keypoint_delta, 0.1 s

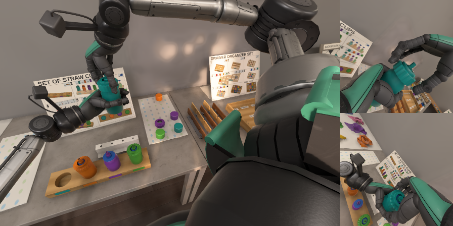R -188 220 358, -1 100 -4, -76 2 65, 67, tips 15 6 124, 21 87 125, 4 88 126, -12 88 122, -27 86 109. L -147 276 374, 98 5 19, 19 0 -98, 10, tips 16 -27 122, 22 -59 124, 5 -44 119, -13 -51 120, -28 -63 108. Base. Head -44 42. Camera 613, 1 68 73, 100 -1 0

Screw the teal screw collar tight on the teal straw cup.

R504499501520503531476499466t500500500i500500500m500500500r500500500l500500500 L499501506499498492506498472t500475492i499510497m500499501r500501500l502504499 B500500500 E501500
